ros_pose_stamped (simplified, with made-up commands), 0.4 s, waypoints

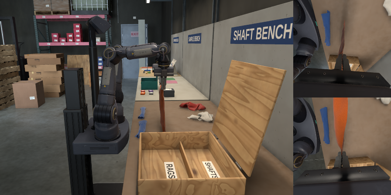R 399 -132 1118, 0 9 -100, 100 0 0, 2. L 400 86 1117, 0 -43 -90, 100 1 0, 2. Base. Camera 294 -1454 1374, 0 97 -23, 100 -1 -1
right_pose: {position: {x: 0.3995, y: -0.1316, z: 1.1179}, orientation: {x: -0.707, y: -0.706, z: -0.032, w: 0.032}}
right_gripper: {position: 0.0019}
left_pose: {position: {x: 0.4000, y: 0.0863, z: 1.1169}, orientation: {x: 0.687, y: 0.693, z: -0.155, w: 0.157}}
left_gripper: {position: 0.0021}
base: {forward: 0.0000, left: 0.0000, turn_left: 0.000}

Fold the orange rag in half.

right_pose: {position: {x: 0.3988, y: -0.1360, z: 1.1177}, orientation: {x: -0.707, y: -0.706, z: -0.032, w: 0.032}}
right_gripper: {position: 0.0000}
left_pose: {position: {x: 0.3995, y: 0.0907, z: 1.1166}, orientation: {x: 0.687, y: 0.693, z: -0.153, w: 0.156}}
left_gripper: {position: 0.0000}
base: {forward: -0.0002, left: 0.0000, turn_left: 0.000}
